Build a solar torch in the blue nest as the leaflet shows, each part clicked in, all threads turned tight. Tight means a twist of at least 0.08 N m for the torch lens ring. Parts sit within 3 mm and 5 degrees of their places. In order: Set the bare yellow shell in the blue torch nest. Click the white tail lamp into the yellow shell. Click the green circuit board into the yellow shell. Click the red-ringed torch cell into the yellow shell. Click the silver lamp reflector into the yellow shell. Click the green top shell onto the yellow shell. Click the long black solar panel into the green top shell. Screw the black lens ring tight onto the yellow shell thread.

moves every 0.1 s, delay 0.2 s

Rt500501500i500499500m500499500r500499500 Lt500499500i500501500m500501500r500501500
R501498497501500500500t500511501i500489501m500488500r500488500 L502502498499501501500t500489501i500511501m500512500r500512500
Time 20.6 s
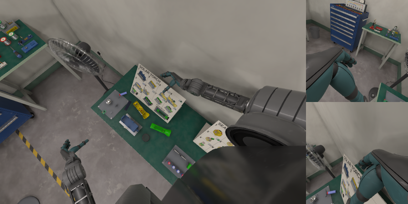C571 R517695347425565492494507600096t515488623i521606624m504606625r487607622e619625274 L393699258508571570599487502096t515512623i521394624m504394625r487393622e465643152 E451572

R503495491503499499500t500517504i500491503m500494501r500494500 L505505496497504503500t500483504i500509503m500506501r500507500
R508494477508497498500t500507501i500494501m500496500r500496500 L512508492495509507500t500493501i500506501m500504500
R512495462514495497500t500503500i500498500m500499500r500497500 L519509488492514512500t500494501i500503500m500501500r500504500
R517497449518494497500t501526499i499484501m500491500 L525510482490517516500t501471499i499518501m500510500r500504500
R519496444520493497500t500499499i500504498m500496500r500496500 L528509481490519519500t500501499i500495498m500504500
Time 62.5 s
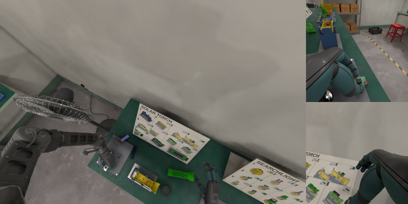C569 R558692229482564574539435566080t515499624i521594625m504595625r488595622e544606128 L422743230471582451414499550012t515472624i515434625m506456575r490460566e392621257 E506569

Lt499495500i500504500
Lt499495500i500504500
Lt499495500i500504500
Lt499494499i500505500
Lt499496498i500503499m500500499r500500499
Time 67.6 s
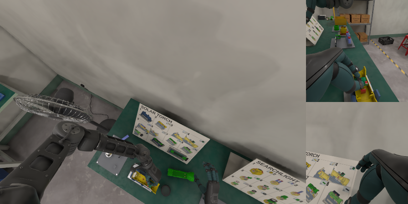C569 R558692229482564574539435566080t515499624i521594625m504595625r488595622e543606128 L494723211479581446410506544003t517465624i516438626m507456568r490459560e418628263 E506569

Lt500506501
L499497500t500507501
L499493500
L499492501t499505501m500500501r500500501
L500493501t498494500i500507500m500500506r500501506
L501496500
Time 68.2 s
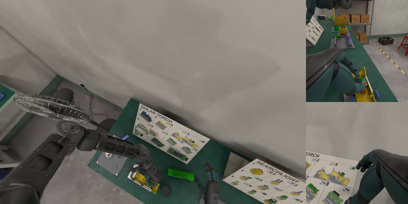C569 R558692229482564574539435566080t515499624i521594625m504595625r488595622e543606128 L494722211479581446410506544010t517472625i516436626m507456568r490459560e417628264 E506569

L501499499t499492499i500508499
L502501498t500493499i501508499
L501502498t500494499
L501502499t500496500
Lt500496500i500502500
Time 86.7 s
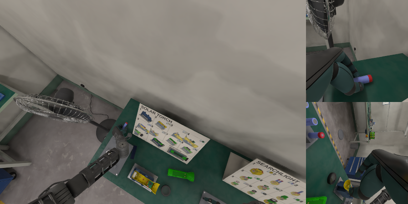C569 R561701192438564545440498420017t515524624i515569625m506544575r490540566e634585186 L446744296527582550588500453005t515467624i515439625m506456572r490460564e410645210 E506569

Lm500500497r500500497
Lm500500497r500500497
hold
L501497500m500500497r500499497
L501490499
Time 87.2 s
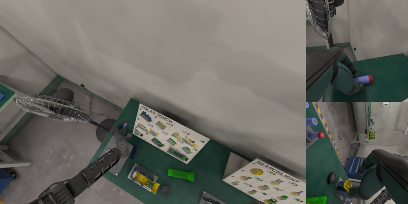C569 R561701192438564545440498420017t515524624i515569625m506544575r490540566e634585186 L446744296527582550588500453004t515467624i515440626m507456568r490460560e410645210 E506569

L502478494500503500500m500500497r500499498
L505466487500508500500t501494498i501506498r500499499e469488484
L509460476500514500500t501495498i501505498r500499500
L514461466500520500500t501494498i501506498m500500501r500499501
L518467457500525499500t500493498i501507498m500500501
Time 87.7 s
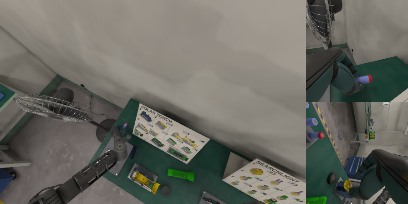C569 R561701192438564545440498420017t515524624i515569625m506544575r490540566e634585186 L448733292531582548584500446005t515467624i515440626m507456565r490458557e403643205 E506569

L520474453500528499500t500492498
L521479451500529500500t500491498i501508498m500499499r500500499
L522484450500530500500t501491498i501509497m500499498
L522488450500530499500t501492498
L521491450500530499500r500499499
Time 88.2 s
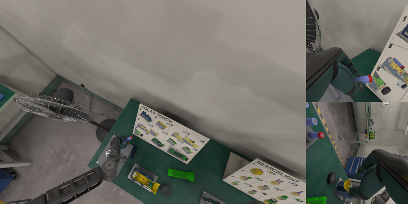C569 R561701192438564545440498420017t515524624i515569625m506544575r490540566e634585186 L458718268549583529551500414005t515467624i515439626m507455565r490458557e382630198 E506569

L522494450500530499500
L522496450500530499500
L523498451500530500500
L523501451500530500500
L523504453500528499500
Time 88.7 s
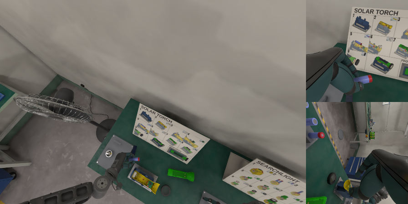C569 R561701192438564545440498420017t515524624i515569625m506544575r490540566e634585186 L470714240557582499499500400005t515467624i515440625m507455563r490457556e373621199 E506569

L520508456499526499500
L516511466499521500500
L510511480500513500500
L505509490500506500500
Lt501494498i501506498
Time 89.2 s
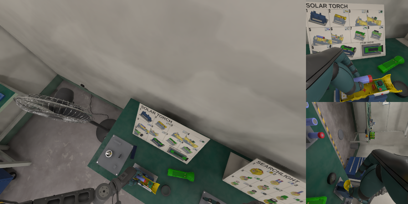C569 R561701192438564545440498420017t515524624i515569625m506544575r490540566e634585186 L480718217551582474455500411005t515467624i515440625m507455563r490457556e373622202 E506569

Lt501496499i500504499m500501502r500501502
Lm500501503r500502503
hold
L500501501i501505499m500500502r500501502
L499504502
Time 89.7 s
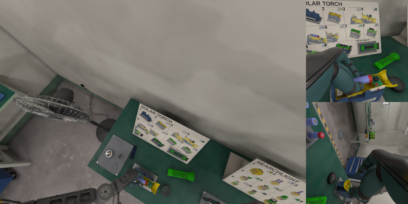C569 R561701192438564545440498420017t515524624i515569625m506544575r490540566e634585186 L480719216550582473453500412005t516467624i515439626m507456566r490458558e375623202 E506569

L499506502499499499500
L499507501
L499507500
L499507500
L500506500
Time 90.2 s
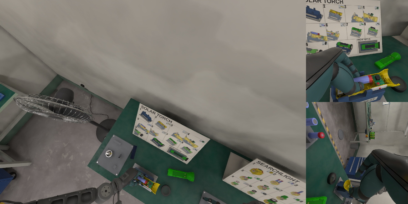C569 R561701192438564545440498420017t515524624i515569625m506544575r490540566e634585186 L480722216551581473453500412005t516468624i516439626m507456567r490459560e376624200 E506569

hold
L500502500
hold
Lt500498499i500502499
Lt499500500i500499500
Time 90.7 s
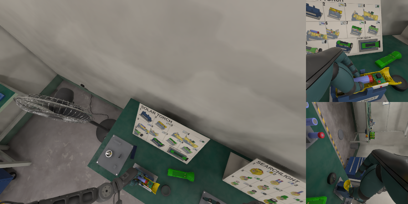C569 R561701192438564545440498420017t515524624i515569625m506544575r490540566e634585186 L480724216552581473453500411005t516467624i516439626m507456567r490459560e377625200 E506569

Lt500502500i500497500
Lt500505500i500495500
L500501500i499495500
hold
Lt499506501i499495501
Lt499506501i499494501
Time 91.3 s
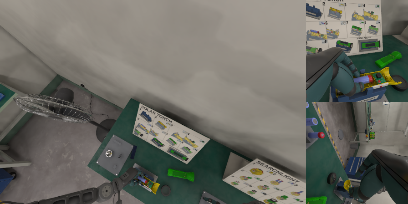C569 R561701192438564545440498420017t515524624i515569625m506544575r490540566e634585186 L480724216552581473453500412006t517468623i516438625m507456567r490459560e377625199 E506569

L500498500t499507501i499493501
L499494500t499508502i499492502
L499491500
L500490500t499500500i499498500m500500502r500500502
L500493500t500497499i500503499m500501503r500501504
Lt500496499m500502504r500501505
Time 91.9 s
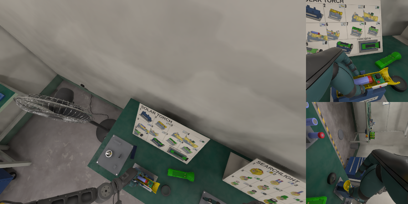C569 R561701192438564545440498420017t515524624i515569625m506544575r490540566e634585186 L480722216551581473453500411018t515476625i515431626m507456567r490459560e376624200 E506569

Lm499501504
L501500500t500496500i501506500m499499505r500500503
hold
Lt499496500i500506500m500499502
Lt499497500i500506500
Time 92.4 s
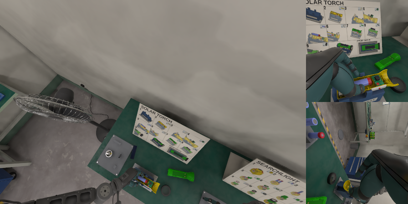C569 R561701192438564545440498420017t515524624i515569625m506544575r490540566e634585186 L480720216551581473453500412011t515472624i515434626m506457572r490460565e375623201 E506569

Lt500497500i500506500
Lt500496500i501506500
Lt500496500i501506500
Lt500496500i501506499
Lt500496500
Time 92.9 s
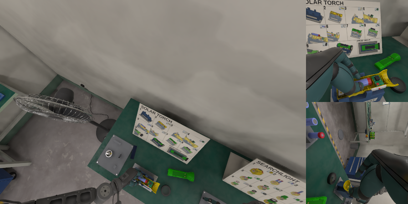C569 R561701192438564545440498420017t515524624i515569625m506544575r490540566e634585186 L480720216551581473453500412002t515467624i516444626m506456574r490460566e375624201 E506569

Lt500496500
Lt500496500
L500500501t500495500
Lt500499500i499500500
Lt501494498i501506498m500500498r500500499
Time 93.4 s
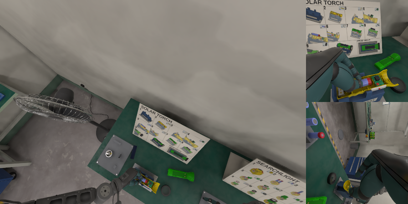C569 R561701192438564545440498420017t515524624i515569625m506544575r490540566e634585186 L480720216551581473453500412000t515462625i517449625m506456574r490460566e375624201 E506569

Lt501495498i501506498m500500497r500500497
Lt501491497i502509497m500500497
Lt500496499i500505499m500500497r500500497
Li500504499m500500497r500500497
Lm500500497
Lt501495498i501505498r500499498
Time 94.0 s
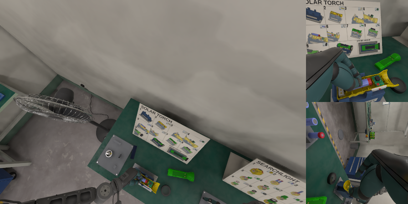C569 R561701192438564545440498420017t515524624i515569625m506544575r490540566e634585186 L480720217551581473453500412000t515460624i517449625m506456571r490460563e375624201 E506569

L500503500
L500506500i501504499
L499507499
L499507499t501496499
L499507499t501494498i501506498
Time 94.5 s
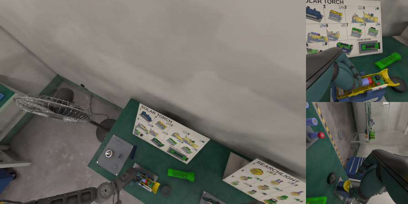C569 R561701192438564545440498420017t515524624i515569625m506544575r490540566e634585186 L480721217551581473453500411000t515460624i517449626m506456568r490459560e375624201 E506569

L499507499t500493498i501507498m500500499r500500499
L499507498t500492498i501508497m500500498
L499506498
L498507498r500499499
L498507498
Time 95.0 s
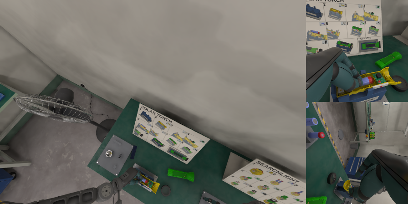C569 R561702192438564545440498420017t515524624i515569625m506544575r490540566e634585186 L480723217552581473454500411000t516460624i518450625m506456567r490459559e377625199 E506569

L498507498
hold
hold
R501493500499502500500 L498501498t500496499i500503499
R503487500497505500500 L498495499500500500500t499500500i500499500
R508486501493512501500 L497490501501498499500t500505500i499494502m500500502r500501502
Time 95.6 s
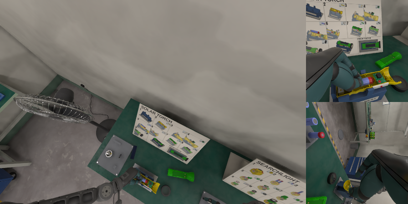C569 R561702192438564545440498420017t515524624i515569625m506544575r490540566e634585186 L480724217552581473454500411000t516461625i518450625m506456566r490458559e377625199 E506569

R511490502489519503500 L494486503501495498500t500502499i499492501m500500505r500502504
R514493502487523505500 L487485505502490497500t500500499i499493500m500500506r500501505
R515496502486525506500 L480486508504484496500t500501500i499493500m500500505r500501505
R516498503486526507500 L473488511505479494500t499505500i498491499m500500503
R516500504486526508500 L469490513506475492500m500500502
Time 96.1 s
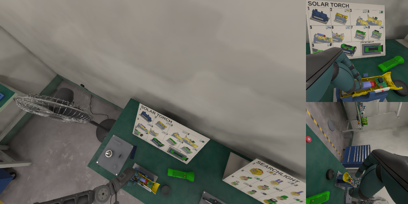C569 R566696193447569550423485438017t515524624i515569625m506544575r490540566e636579187 L477718218556580478460502408000t516464624i517446626m506456571r490459562e373621198 E506569

R516500503487526510500 L466494514508473492500r500500501
R517500503488526511500 L467498513508472494500t500502500i500498500
R517501502490526512500 L468501513509472495500
R517502503491526513500 L468504514509472496500
R516502502492526514500 L467506514510472497500
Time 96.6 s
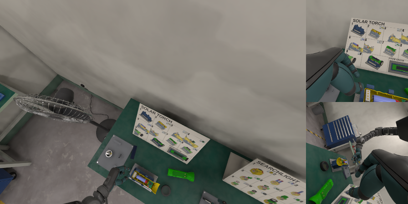C569 R575696195460574554409461486017t515524624i515569625m506544575r490540566e635582184 L461714226567573514504516401007t515469624i515438625m506456574r490460566e371617193 E506569

R517502503493526514500 L468509514510472498500
R516502503495527515500 L469512514510471499500e527519486
R516502503496527515500 L470516515510471499500
R516503503498526516500 L470521517510472501500
R516503502499526516500 L471527516509472502500
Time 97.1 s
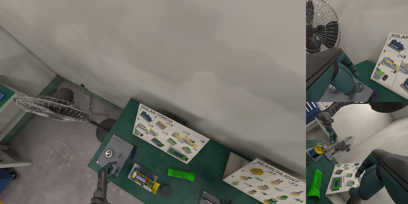C569 R584697196468573560427440533017t515524624i515569625m506544575r490540566e632590178 L444717235553563557551530420007t515469624i516437625m506456574r490460566e380623184 E506569

R515503502501524515500 L475534513507476502500
R513503502502522512500 L482538510505482502500
R510504502502516509500 L490531507503489502500
R505503501501510506500 L496520503
R502502501 L498510500
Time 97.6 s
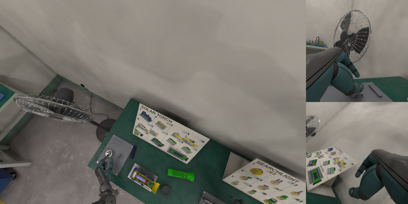C569 R593698198479566572467426558017t515524624i515569625m506544575r490540566e625600170 L429731243521552583578542454007t515469624i516437625m506456574r490460566e403638184 E506569

R500501500 L500503500499499500500
L501501500
hold
hold
L501503502
